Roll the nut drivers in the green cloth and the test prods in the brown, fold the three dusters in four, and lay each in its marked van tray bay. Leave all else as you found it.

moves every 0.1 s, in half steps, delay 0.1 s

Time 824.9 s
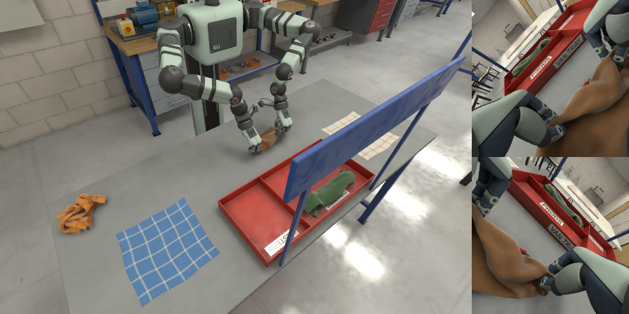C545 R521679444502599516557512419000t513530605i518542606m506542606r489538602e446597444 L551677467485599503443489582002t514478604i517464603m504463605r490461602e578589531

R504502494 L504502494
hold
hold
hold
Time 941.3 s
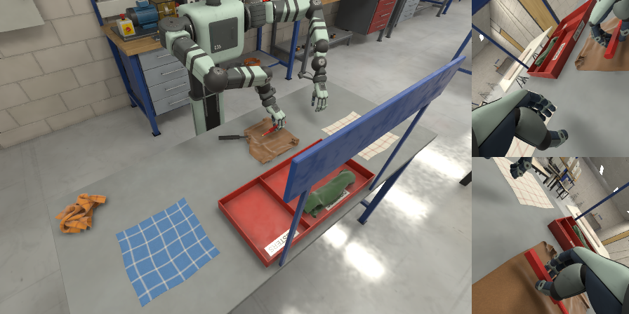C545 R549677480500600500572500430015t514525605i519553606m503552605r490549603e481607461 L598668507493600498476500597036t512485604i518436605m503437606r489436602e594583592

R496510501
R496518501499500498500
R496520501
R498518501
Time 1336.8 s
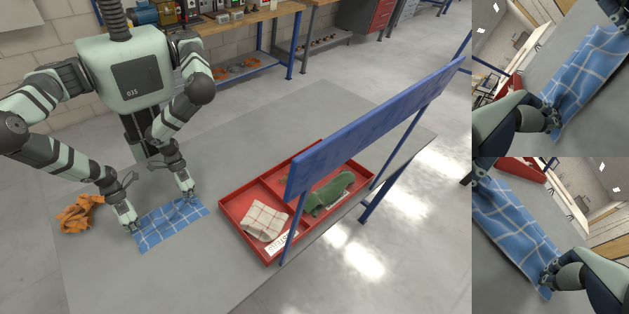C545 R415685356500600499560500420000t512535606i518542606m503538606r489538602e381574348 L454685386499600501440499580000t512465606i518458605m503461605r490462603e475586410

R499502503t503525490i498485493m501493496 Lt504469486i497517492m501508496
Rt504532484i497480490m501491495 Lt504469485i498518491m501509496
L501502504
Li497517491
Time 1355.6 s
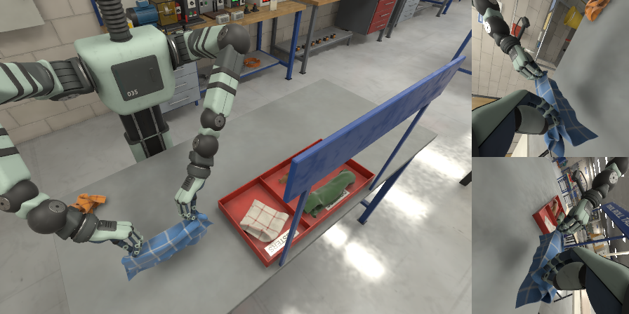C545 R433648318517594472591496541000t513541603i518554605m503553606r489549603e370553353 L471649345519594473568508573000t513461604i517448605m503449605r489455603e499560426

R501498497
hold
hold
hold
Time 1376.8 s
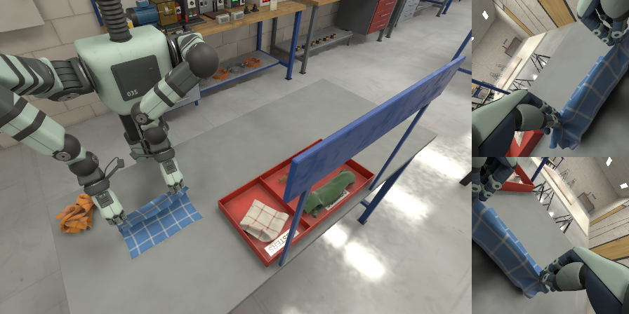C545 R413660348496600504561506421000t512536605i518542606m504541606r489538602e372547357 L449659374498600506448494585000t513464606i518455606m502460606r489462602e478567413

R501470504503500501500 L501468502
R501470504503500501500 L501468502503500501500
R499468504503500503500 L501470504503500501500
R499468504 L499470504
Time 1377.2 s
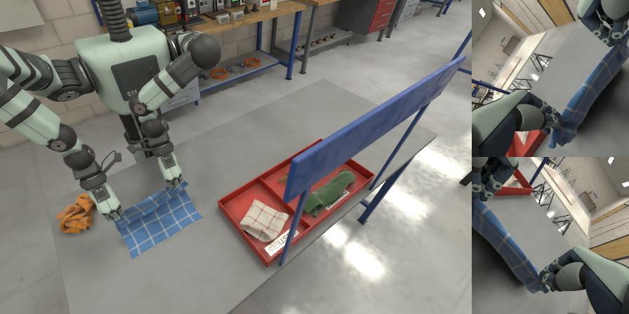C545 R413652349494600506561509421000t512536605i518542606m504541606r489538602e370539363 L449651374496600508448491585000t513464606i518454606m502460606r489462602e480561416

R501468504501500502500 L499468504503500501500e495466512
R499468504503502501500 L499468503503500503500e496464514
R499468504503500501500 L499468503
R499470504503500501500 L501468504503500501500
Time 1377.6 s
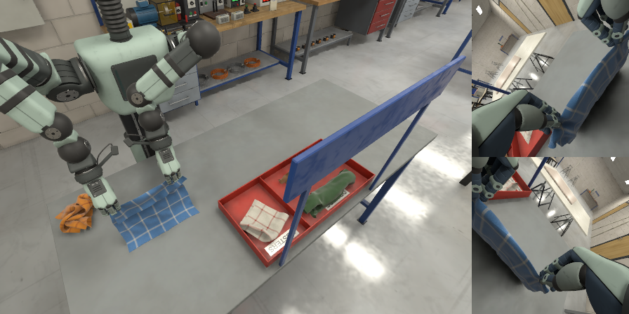C545 R413646349493599508561511421000t512536605i518542606m504541606r489538602e368533367 L449645375495599509448489585000t513464606i518454606m502460606r489462602e480554419

R501470504503500503500 L501468504503500501500
R501470504e489482518 L501470502503500501500
R502468506501500502500t504529485e485484518 L499470504503500501500
R500468506503500503500e485482519 L499468504503500501500
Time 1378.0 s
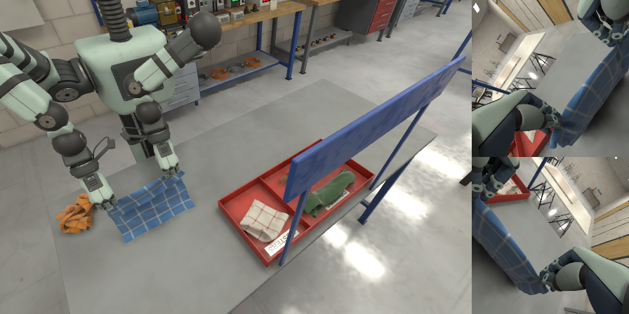C545 R413640349491599509561513422000t512536605i518542605m504541605r489538602e366530371 L449639375494599511448487585000t513464606i518454606m502460606r489462602e481551421

R497468505e490482522 L497468505503500503500
R499470504503500501500 L497468505503500503500e501476515
R500470506503500501500 L500468506503500501500e491468518
R499468504503500503500 L500470506503500501500e493472517
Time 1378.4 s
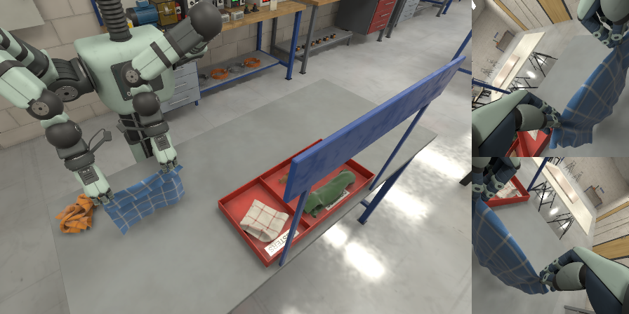C545 R413633350490599512560516422000t512536605i518542605m504541605r489538602e362525377 L448631375492599514449484584000t513464606i518454606m502460606r489462602e480544425

R499470504 L499472504503500501500e500484513
R501482504 L499482503503500501500
R501494504 L501492502
hold
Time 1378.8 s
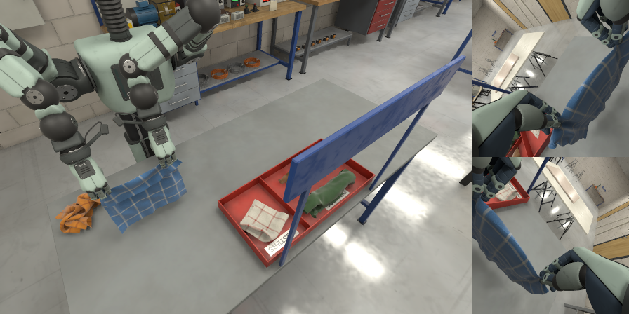C545 R413629351489599513560517422000t512536605i518542605m504541605r489538602e361523380 L448628376492598515448483584000t513464606i518454606m502460606r489462602e480542426

hold
hold
hold
hold
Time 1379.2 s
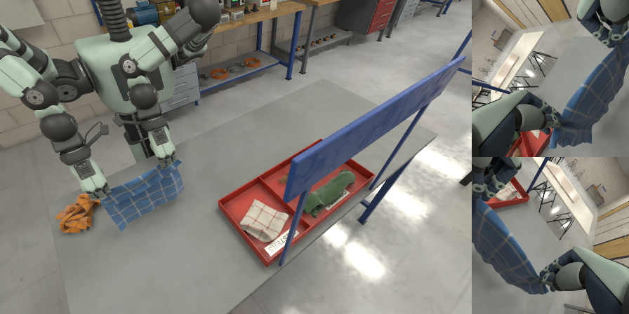C545 R413629350489599513560517422000t512536605i518542605m504541605r489538602e361523380 L448628375492598515448483584000t513464606i518454607m502460606r489462602e480542426

L501500504
hold
hold
hold
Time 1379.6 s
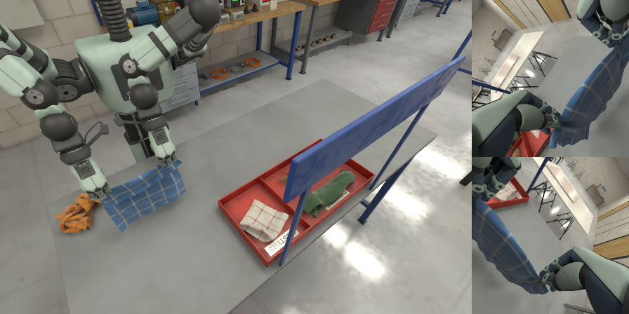C545 R413629350489599513560517422000t512536605i518542605m504541605r489538602e361523380 L448628375492598515449483584000t513464606i518454607m502460606r489462602e480542426

hold
hold
hold
hold
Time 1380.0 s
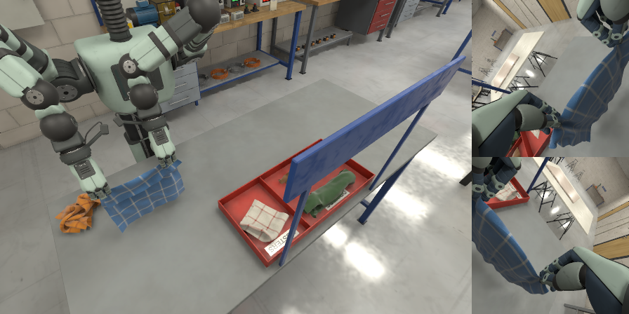C545 R413629350489599513560517422000t512536605i518542605m504541605r489538602e361523380 L448628376492598515449483584000t513464606i518454606m502460606r489462602e480542426

hold
hold
hold
hold
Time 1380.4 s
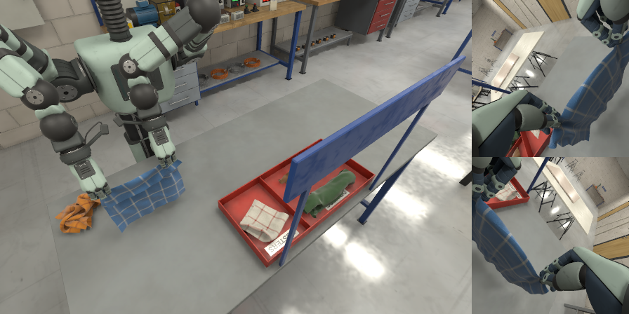C545 R413629350489599513560517422000t512536605i518542605m504541605r489538602e361523380 L448628375492598515449483584000t513464606i518454607m502460606r489462602e480542426

R501510502502500499500 L504512505
R503522503 L506526504498502501500
R505528503 L508532504
R506528500 L509532503
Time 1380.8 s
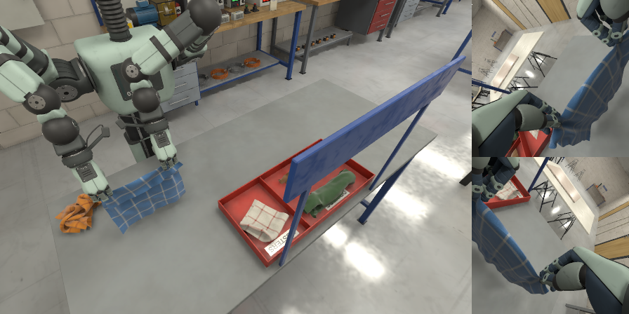C545 R413633350489598514560518422000t512536605i518542605m504541605r489538602e363525377 L449632376492599515449483584000t513464606i518454607m502460606r489462602e481544425

R509524495 L510526497
R510520491 L510520491
R508518487 L510518486
R510518484 L512518486
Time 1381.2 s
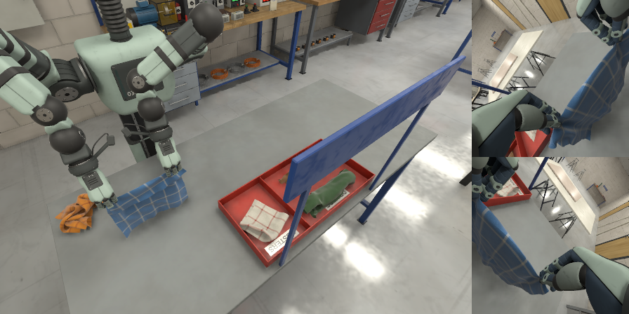C545 R415638348489598514560518422000t512536605i518542605m504541605r489538602e367528372 L451638373492599515449483584000t513464606i518454607m502460606r489462602e482548423

R513518483499500498500 L512518484498500501500
R515518482 L515518481
R515518482497500499500 L515518481497500499500
R515518481497500499500 L515518482
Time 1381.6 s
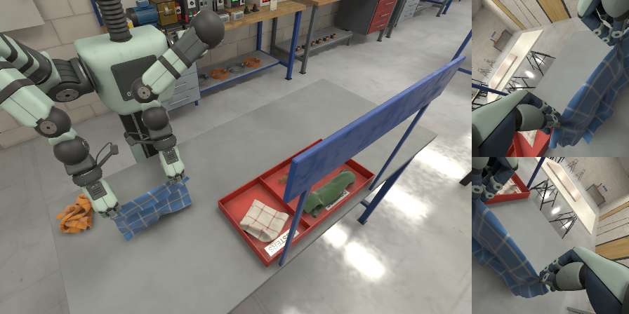C545 R418642344490599514561517422000t512536605i518542605m504541605r489538602e369531369 L454641369492599514449483585000t513464606i518454607m502460606r489462602e483550422

R513518481497500499500 L515518482497500499500
R513518481497500499500 L515518481496500499500
R515518481497500499500 L513518481
R515518482497500499500 L513518481497500499500
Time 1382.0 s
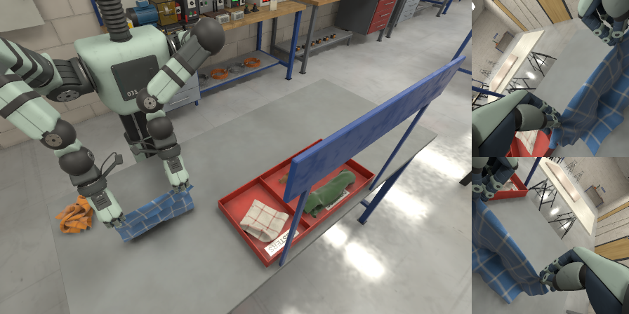C545 R421647339491599512561515422000t512536605i518542605m504541605r489538602e373535365 L457646364492599512449486585000t513464606i518454606m502460606r489462602e483554420

R513518483497500497500 L515518482
R513516481 L513518483497500499500
R513516483 L513518483497500499500
R513516483497500499500 L513516483497500499500
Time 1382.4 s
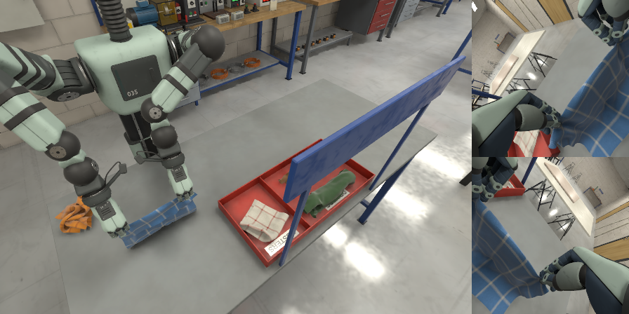C545 R424651334492599511561513422000t512536605i518542605m504541605r489538602e376540362 L460650360493599511449487585000t513464606i518454606m502460606r489462602e483558418

R513516483 L513516483497500499500
R513518483497500499500 L513518483497500499500
R513518483497500499500 L513516481496500499500
R513518483 L513518483
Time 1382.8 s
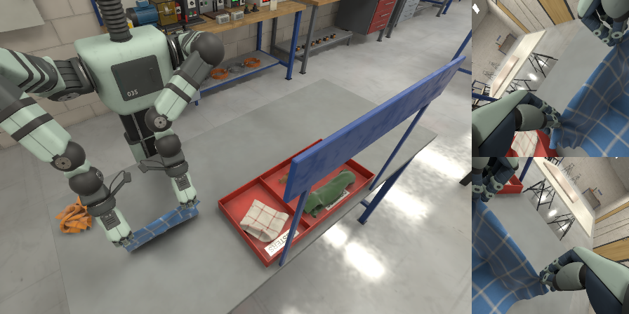C545 R427655330493599509561512422000t512536605i518542605m504541605r489538602e379544359 L463654355494599510449489585000t513464606i518454606m502460606r489462602e482561416

R513516483497500499500 L513518483497500499500
R513516483497500497500 L513516483497500499500
R513516483 L513516483497500499500
R512518484497500499500 L513516483497500499500
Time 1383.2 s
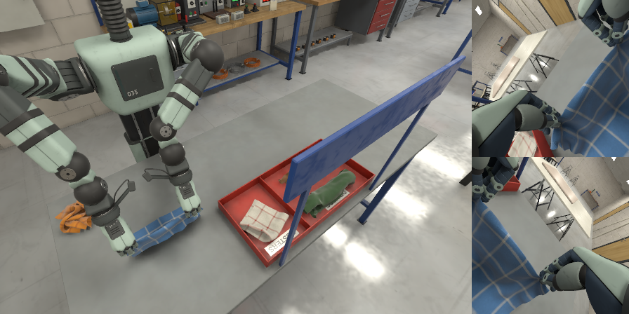C545 R430659325494600508561510422000t512536605i518542605m504541605r489538602e382548357 L466658351495600508449491585000t513464606i518454606m502460606r489462602e482565415

R512518484497500499500 L512518486497500499500
R512516484497500499500 L512518486497500499500
R510516486497500499500 L512518486497500499500
R510516486 L510518486497500499500
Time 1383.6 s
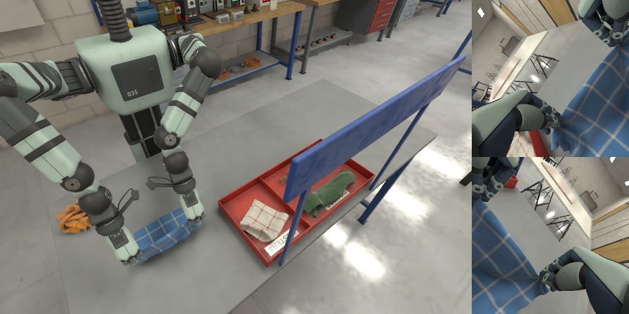C545 R432663321495600507562508422000t512536605i518542605m504541606r489538602e384553355 L469662346496600507449492586000t513464606i518454606m502460606r489462602e481569414

R512516486497500499500 L510518486496500499500
R512516486497500497500 L512518486
R512516486 L512516486497500499500
R510516486497500499500 L510518486497500499500
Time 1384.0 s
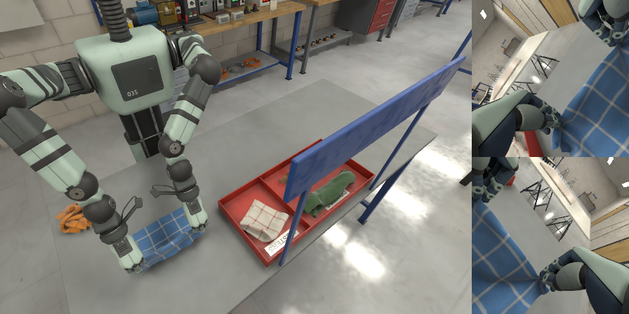C545 R435668317497600505562506421000t512536605i518542605m504541606r489538602e387559353 L471667342497600505449494586000t513464606i518454606m502460606r489462602e479575412

R510516486 L510518486497500499500
R512514486497500499500 L511518488497500499500
R513516487497500499500 L513516487497500499500
R510516486497500499500 L513516487497500499500
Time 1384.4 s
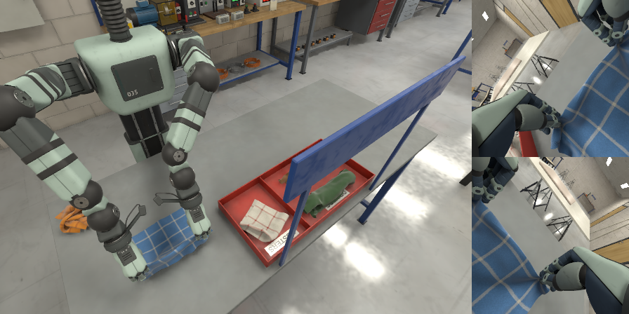C545 R437671313497600504562505421000t512536605i518542605m504541606r489538602e389563353 L473671339498600504449496586000t513464606i518454606m502460606r489462602e478579411

R508518487497500499500 L510516486497500499500
R509516489497502497500 L507518489497500499500
R509516489 L509518489497500499500
R509516489497500499500 L509516489497500499500
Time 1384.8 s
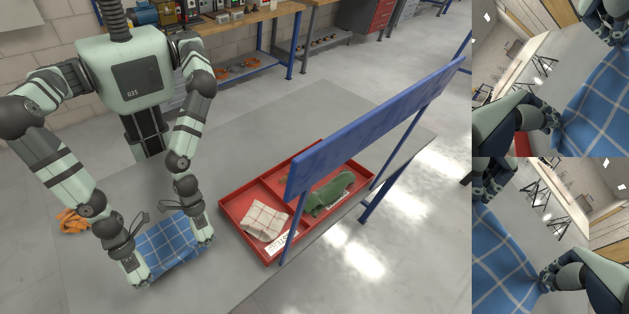C545 R440676310499600502561503421000t512536605i518542605m504541606r489538602e391569352 L476676335499600502449497586000t513464606i518454606m502460606r489462602e476585410

R510518491 L510518491497500499500
R510518491497500499500 L510518491496500499500
R509516489 L510518491496500499500
R509514489497500499500 L510516491
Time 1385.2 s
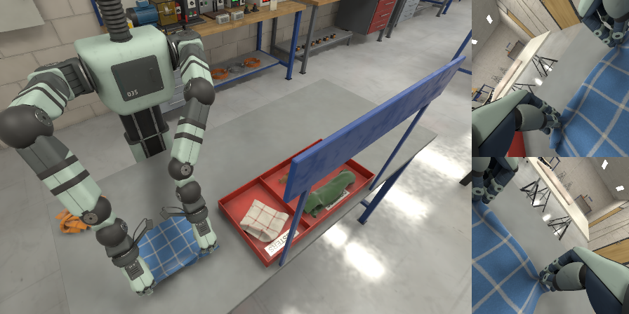C545 R442680307500600501561501421000t512536605i518542605m504541606r489538602e393573351 L478679332499600500449499586000t513464606i518454606m502460606r489462602e474590410

R505510496 L504508494
L501500502499500498500
hold
hold
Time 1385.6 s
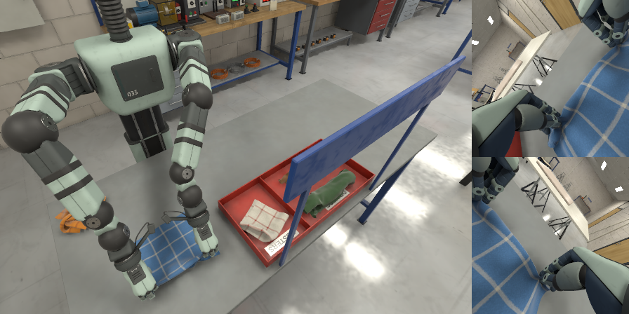C545 R443682306500600501561500421000t512536605i518542605m504541606r489538602e394576351 L478681331500600500449500586000t513464606i518454606m502460606r489462602e472593410

L501498504
hold
Rt503525487i498486493m500493496r500502500 Lt503471486i498517492m502508495r500498500
Rt502508495i499500499m499504499r499509501 Lt501489495i499503497m501496498r499491501
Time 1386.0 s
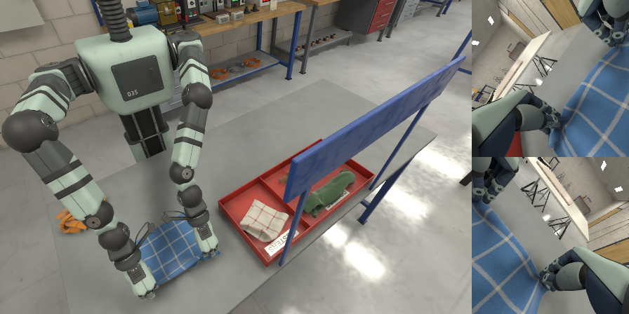C545 R443682306500600500561500421000t512536605i518542605m504541606r489538602e394576351 L479681330500600500449500586000t513464606i518454606m502460606r489462602e472594410

Rt500487500i500515501m499519502r500521500 Lt499511500i500489499m501482500r499477502
Rt501480500i500520500m500521500r499523501 Lt500518499i500484499m500482500r499479500
Rt501476500i500519499r500515499 Lt500522499i500484499m501485499r501487499
Rt500487500i500510499r501508499 Lt500515499i500490500m501490499r501493498
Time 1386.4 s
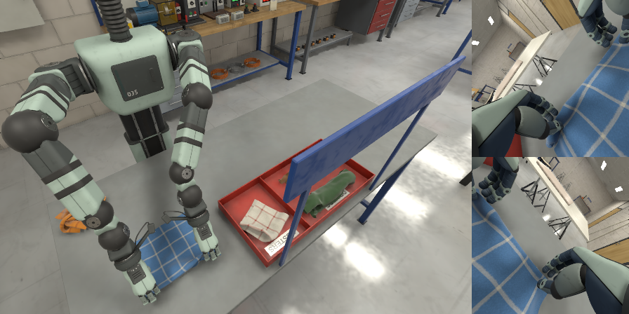C545 R443682306500600500561500421021t513524605i518557606m503559606r488559603e394576351 L479681331500600500449500586018t513474605i518443605m503444606r488442603e472594410

Li500497500m501495500
Lt499502500
Rt500501500
hold
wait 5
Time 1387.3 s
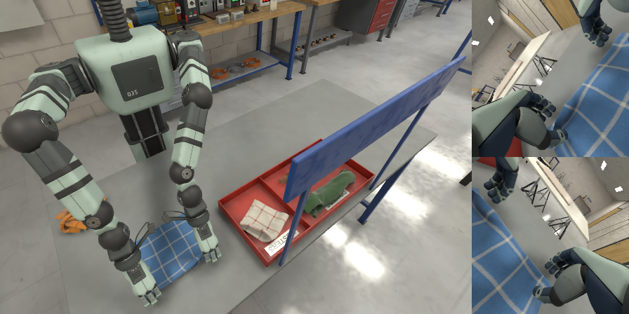C545 R443682306500600500561500421034t513516604i518563605m504563605r489563602e394576351 L479681330500600500449500586034t512484604i518437605m504437606r489437602e472594410

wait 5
L500496506
hold
hold
L501498504
hold
R501496502 L501496504
R499484503 L501484504500498500500
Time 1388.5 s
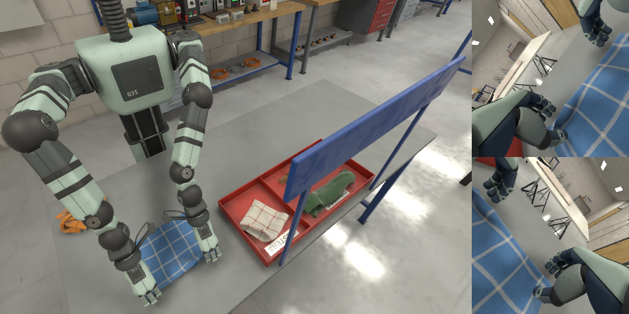C545 R443682306500600500561500421034t513516604i518563605m504563605r489563602e394576351 L479681331500600500449500586034t512484604i518437605m504437606r489437602e472593410

R499472503 L502472506501496502500
R499466503 L500468506501494502500
R497466503 L501470508500494500500
R492472507 L496474514500496500500
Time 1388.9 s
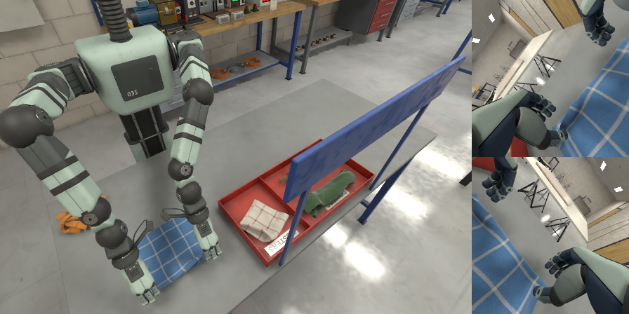C545 R442676306500600500561500421034t513516604i518563605m504563605r489563602e393571352 L479676331500600500446500584034t512484604i518437605m504437606r489437602e473588410

R485478513 L495476523498496501500e520478504
R484480516 L492480528500496500500e520482504
R485482518e483484499 L493484530500494500500e512484505
R483494520e480496496 L490494528
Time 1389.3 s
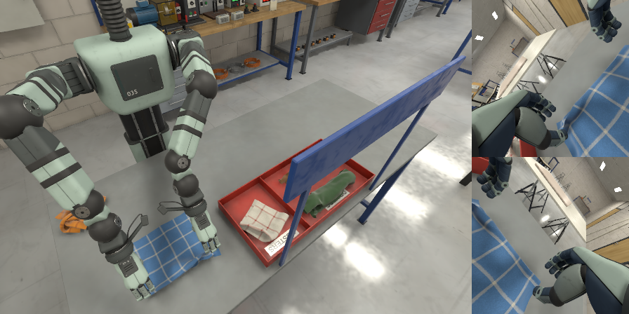C545 R440672307500600500561500421034t513516604i518563605m504563605r489563602e390566352 L478672334500600500444500583034t512484604i518437605m504437606r489437602e477584411

R483502518e489500497 L488504529501498502500
R483508520 L488510529503496501500
R483510520 L490510528
R483510520 L488510529500496500500
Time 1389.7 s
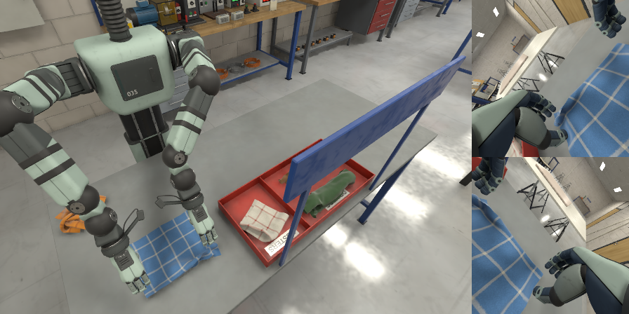C545 R436673311500600500561500421034t513516604i518563605m504563605r489563602e387565351 L475673341499600500441499581034t512484604i518437605m504437606r489437602e479581411

R485508519 L490508528
R490504516 L494504519
hold
hold
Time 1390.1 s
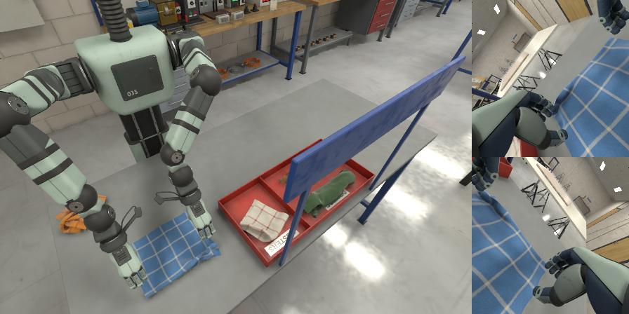C545 R433674314500600500561500421034t513516604i518563605m504563605r489563602e386565351 L473674345499600500440499580034t512484604i518437605m504437606r489437602e480581412

hold
hold
R499510504497500499500 L499512503
R499522509497502499500 L497524503500502500500
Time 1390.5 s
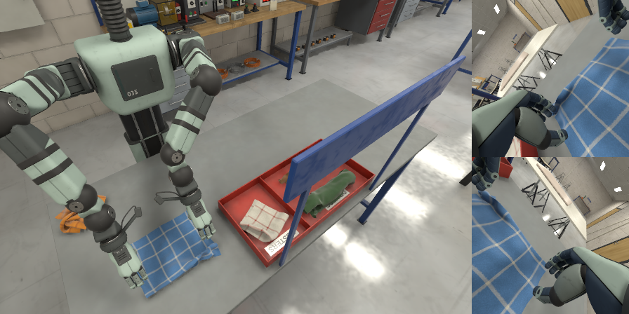C545 R433674314500600500561500421034t513516604i518563605m504563605r489563602e386566351 L473675345499600500440499580034t512484604i518437605m504437606r489437602e479582411

R499528509498504501500 L498528501
R501528508498504501500 L498528501500502500500
R500530506 L499530503
R499528504 L499528504
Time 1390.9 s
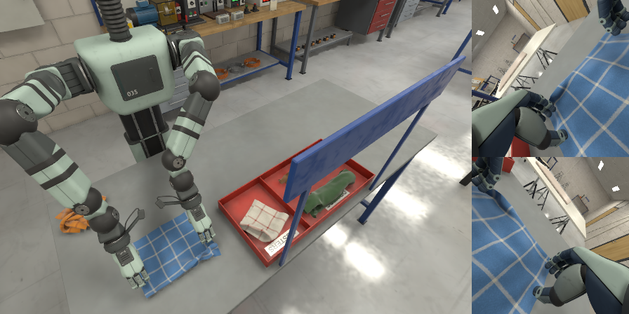C545 R433680315500600499560499420034t513516604i518563605m504563605r489563602e388570350 L473680344499600501441499581034t512484604i518437605m504437606r489437602e478586411

R499516504 L501518504
hold
R501498502
L499498504
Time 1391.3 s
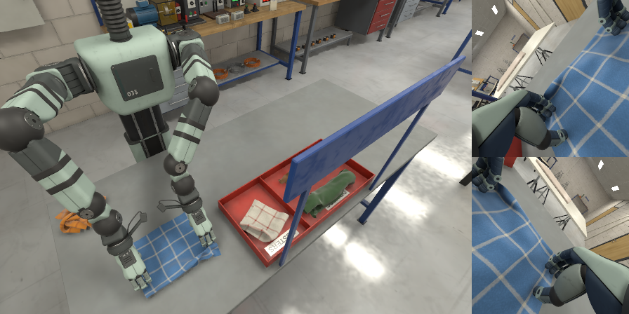C545 R433684316500600499559499420034t513516604i518563605m504563605r489563602e389573350 L473685344499600501441499581034t512484604i518437605m504437606r489437602e477589411

hold
R501500504 L501502504
R501502504 L499504504
R501504502 L499506504
R499504503 L499508504
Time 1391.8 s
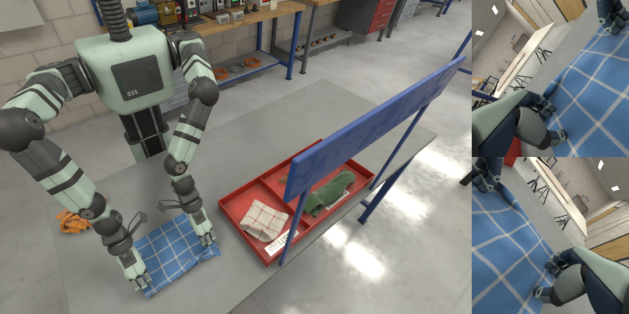C545 R433685316500600499559499420034t513516604i518563605m504563605r489563602e389574350 L473685344499600501441499581034t512484604i518437605m504437606r489437602e477589411

R499504503 Lm499500500
R499506503
hold
Lm500499500
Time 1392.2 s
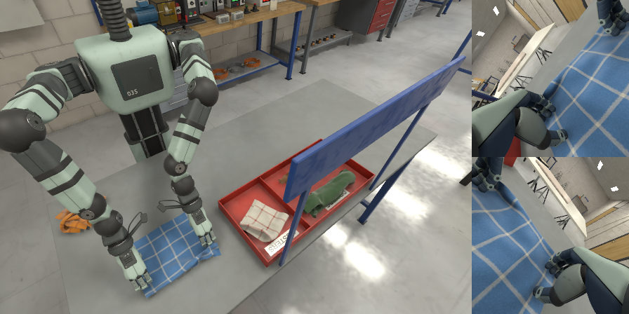C545 R433685316501600498559498420034t513516604i518563605m504563605r489563602e389575350 L473685344500600500441500581034t512484604i518437605m503438605r489437602e477590411

hold
Ri500500501 L499508504
Lm500499501
Ri499499501 Lt501500500
Li500501500
R499506503
Rm499500501
Ri500501500 Lm500498501
R497506503500500500500 L499508504500500500500t501500501
R497506503497500499500 L499506504497500499500
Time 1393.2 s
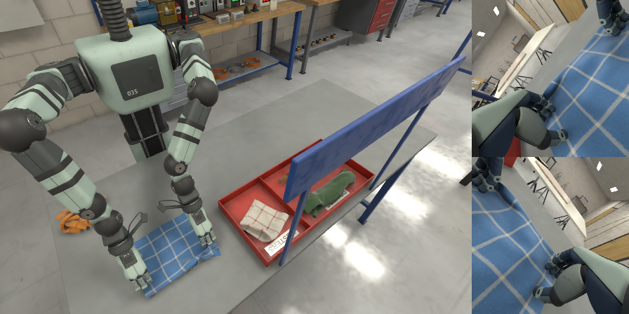C545 R433685316502600498560497420033t513516604i517562606m503562605r489563602e389575350 L473685344500600499441501581034t512484604i518438605m503438605r489437602e477590411

Ri501501499 Li500500501
Rm500501500
Rm501501500
Li500500499
Lm501499501
Rt500499501 L501506504t501501500
hold
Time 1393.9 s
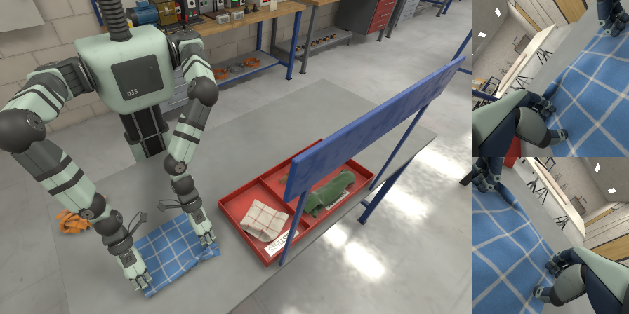C545 R433685316502600497559496420034t513516604i518563605m504563605r489563602e389575350 L473685344500600499441501581034t512484605i518438605m504437606r489437602e477590411

hold
Lm500499500
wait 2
R499504503501500502500 Lm499499500
R499504503503500503500t499498500
Lm499500500
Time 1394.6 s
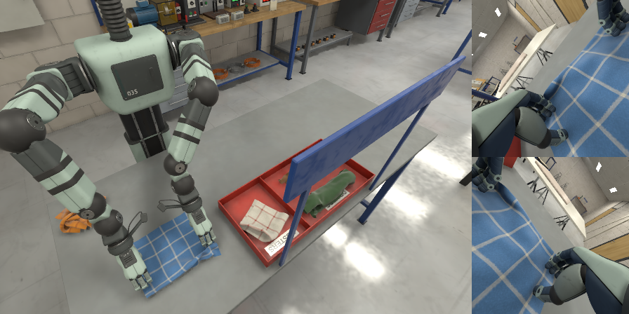C545 R433685316501600498560498420034t513517605i518563605m504563605r489563602e389575350 L473685344500600499441501581034t513484605i518437605m504437605r489437602e477590411

R499506503 L499506504
Ri500500501m499500500
Rt500499500
R499504503
hold
Lm501500500
hold
Ri499501500m500501501
Rt501500500m501501501 Lt500501499
Rt500502500i500498500m501499500r500498500 Lt500499499i500501500m500502500r500501500
Rt500505500i500495500m500495500r500495500 Lt500496500i500504500m500505500r500504500
